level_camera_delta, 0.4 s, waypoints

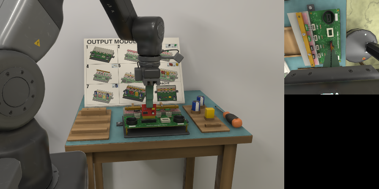R 22 263 731, 0 100 0, 11 0 -99, 1. Base. Camera 360, 0 30 95, 100 0 0

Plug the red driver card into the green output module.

R501511500499500500499 B500500500
